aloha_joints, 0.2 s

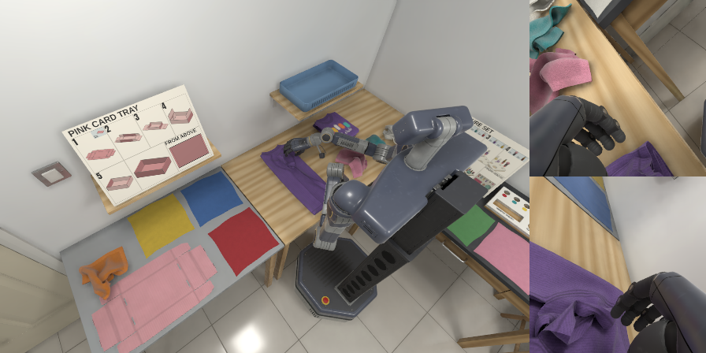R joints 32 40 -68 75 57 -42 -44, 587 -31 67, 34 11 -93, 43 87 26, 44, tips 15 17 124, 21 77 125, 4 76 126, -13 77 121, -28 79 110. L joints -35 7 -12 108 18 -93 -41, 269 -68 60, 6 17 -98, 3 98 17, 42, tips 15 -19 124, 21 -75 125, 4 -75 125, -12 -76 121, -28 -77 110. Torso joints 582. Base. Camera -94 700 1225, 45 -36 -81, -60 -80 2
[-0.609, 0.118, -0.218, 1.885, 0.314, -1.614, -0.723, 0.43, 0.015, -0.019, 0.124, 0.021, -0.075, 0.125, 0.004, -0.075, 0.125, -0.012, -0.076, 0.121, -0.028, -0.077, 0.110, 0.555, 0.701, -1.178, 1.311, 1.000, -0.730, -0.771, 0.46, 0.015, 0.017, 0.124, 0.021, 0.077, 0.125, 0.004, 0.076, 0.126, -0.013, 0.077, 0.121, -0.028, 0.079, 0.110, 0.582, 0.000, 0.000, 0.000]

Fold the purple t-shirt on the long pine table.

[-0.609, 0.123, -0.218, 1.877, 0.311, -1.620, -0.723, 0.44, 0.015, -0.018, 0.124, 0.021, -0.075, 0.125, 0.004, -0.075, 0.125, -0.012, -0.076, 0.121, -0.028, -0.077, 0.110, 0.543, 0.668, -1.151, 1.349, 0.821, -0.752, -0.540, 0.48, 0.015, 0.015, 0.124, 0.021, 0.078, 0.125, 0.004, 0.077, 0.126, -0.013, 0.078, 0.121, -0.028, 0.080, 0.109, 0.582, 0.000, 0.000, 0.000]
